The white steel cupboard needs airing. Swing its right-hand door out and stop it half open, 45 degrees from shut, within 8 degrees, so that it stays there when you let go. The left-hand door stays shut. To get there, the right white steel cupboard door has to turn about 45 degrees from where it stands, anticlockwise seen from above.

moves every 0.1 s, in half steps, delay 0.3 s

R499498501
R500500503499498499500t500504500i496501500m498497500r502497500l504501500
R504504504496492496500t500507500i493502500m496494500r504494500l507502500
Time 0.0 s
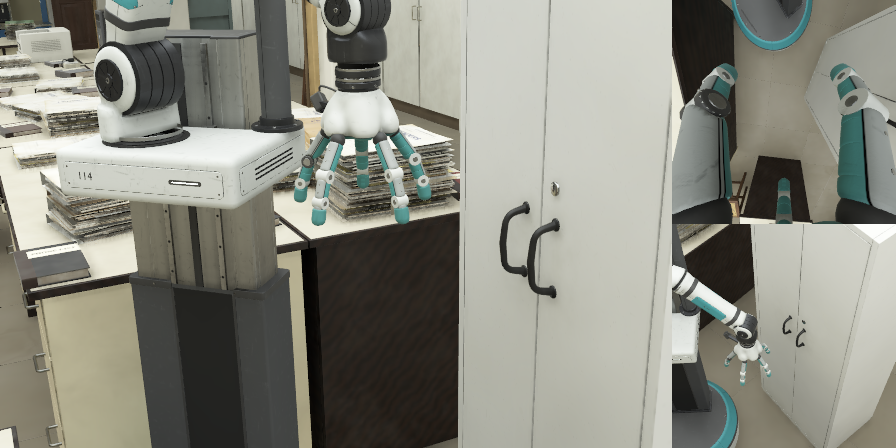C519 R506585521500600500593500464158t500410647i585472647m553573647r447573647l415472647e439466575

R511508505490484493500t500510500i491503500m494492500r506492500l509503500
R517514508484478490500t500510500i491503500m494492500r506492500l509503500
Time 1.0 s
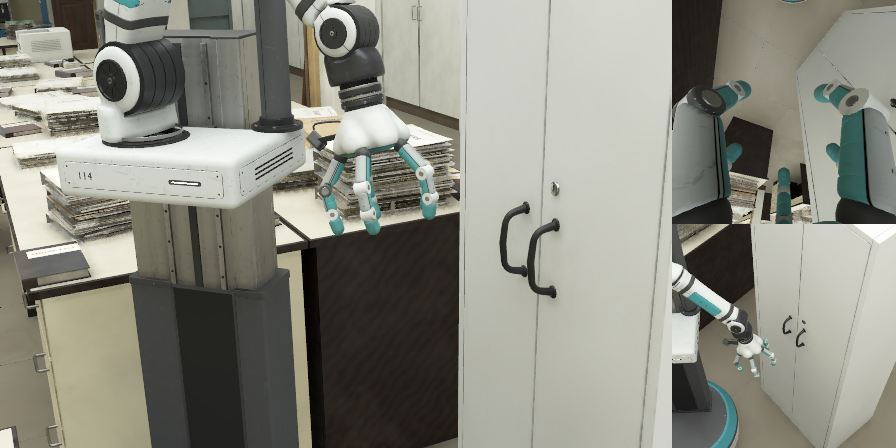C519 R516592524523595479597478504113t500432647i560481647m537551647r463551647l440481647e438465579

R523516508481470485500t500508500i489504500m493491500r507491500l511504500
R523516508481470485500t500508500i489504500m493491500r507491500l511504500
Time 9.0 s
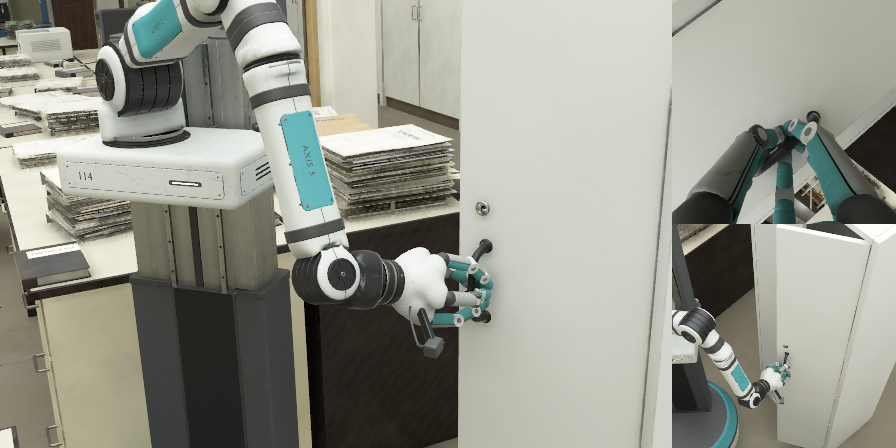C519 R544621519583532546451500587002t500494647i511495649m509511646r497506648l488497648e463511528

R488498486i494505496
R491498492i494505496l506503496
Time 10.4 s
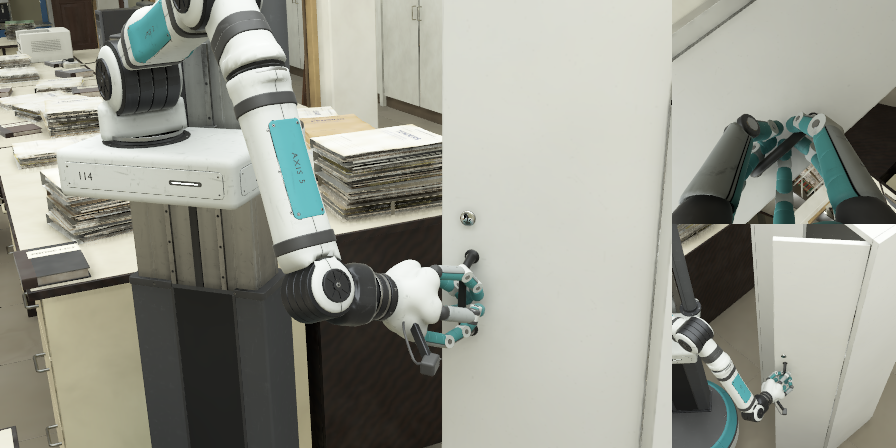C519 R540621511579534551446500584030t500476646i525492648m515520646r488517647l476494647e461514525

R496494496i497500500
R487492493l501500500
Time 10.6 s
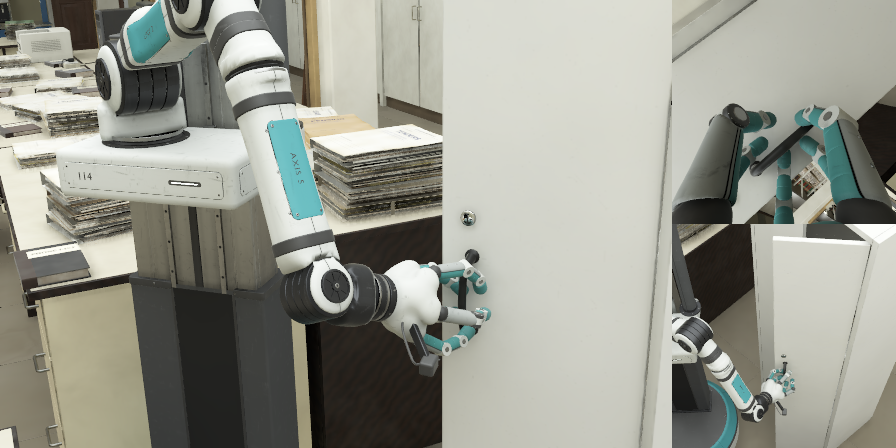C519 R540622510579534551446500584044t500469646i534491647m518524647r483524647l470492647e461514525

R476488488i497500500
R466484481500502500500t500497501i501499500m502503500r498502500l498499500
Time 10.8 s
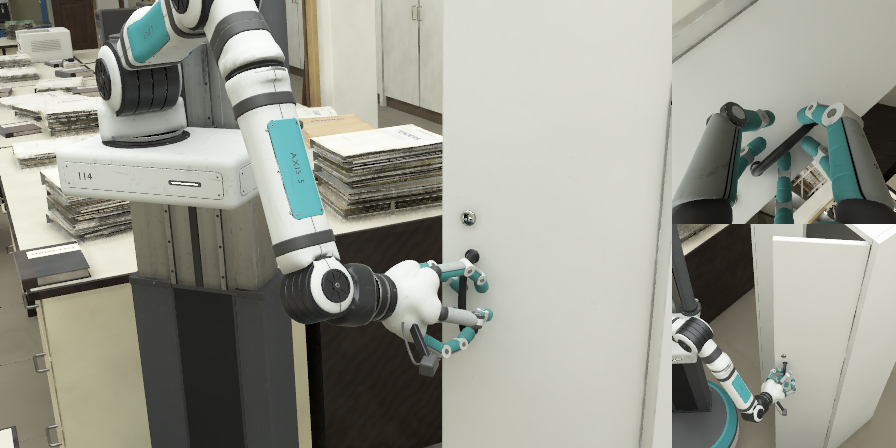C519 R540621510579534551446500584046t500469646i534491647m518525647r482525647l469491647e460514524

R453478474500510500500t500494501i504498500m504505500r496505500l494498500
R441474469500518500500t500491500i508497500m505508500r495507500l491497500
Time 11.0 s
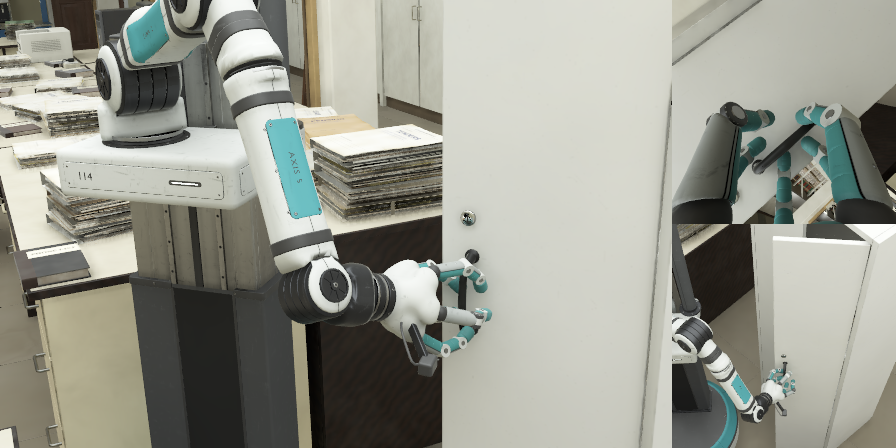C519 R539621509579534551446500584046t500469646i532491647m518525647r482525647l470491647e459513524

R436468463500524500500t500490500i509496500m506509500r494509500l490496500
R434468462500524500500t500490500i510496500m507510500r493509500l490496500
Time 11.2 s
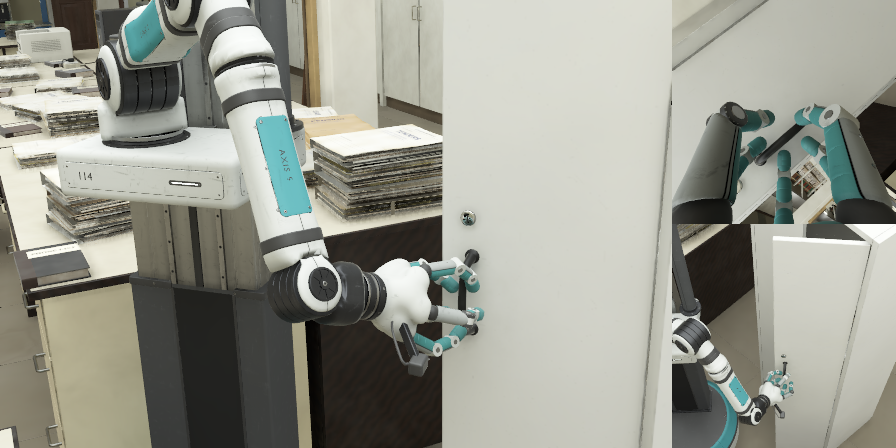C519 R535619506580534550447500585049t500467647i532490647m519526647r481526647l469491647e455511523

R440474467500522500500t500489500i511496500m507510500r493509500l489496500
R453480474500518500500t500489500i511496500m507509500r493509500l489496500
